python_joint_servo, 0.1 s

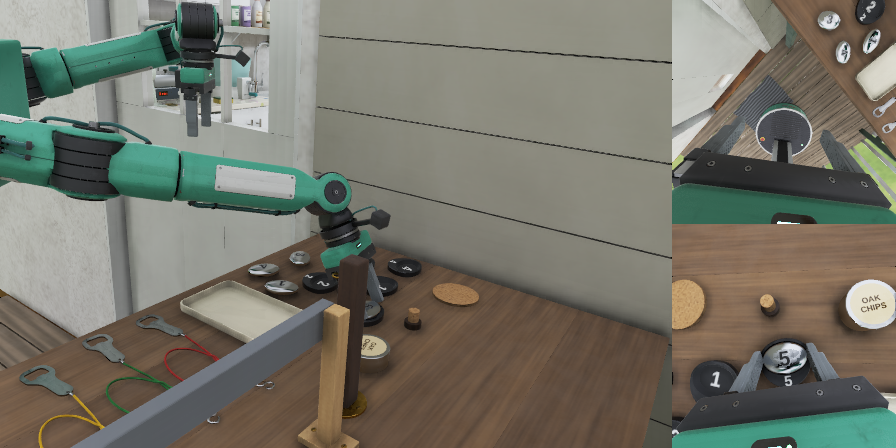R joints 85 8 -100 30 -105 62 -125, 901 -211 886, 41 -20 -89, -43 -90 0, 64. L joints 106 31 -87 102 106 -98 73, 537 97 1127, 0 0 -100, 0 -100 0, 110. Torso joints 616. Camera 818 -1066 1345, 2 94 -34, 100 0 6
right.servo_j([1.475, 0.139, -1.751, 0.518, -1.837, 1.086, -2.190])
right.gripper.move(0.064)
left.servo_j([1.857, 0.544, -1.516, 1.784, 1.856, -1.714, 1.268])
left.gripper.move(0.110)
torso.move(0.616)

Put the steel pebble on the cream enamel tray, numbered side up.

right.servo_j([1.472, 0.136, -1.749, 0.509, -1.832, 1.085, -2.198])
right.gripper.move(0.054)
left.servo_j([1.857, 0.543, -1.517, 1.781, 1.856, -1.714, 1.266])
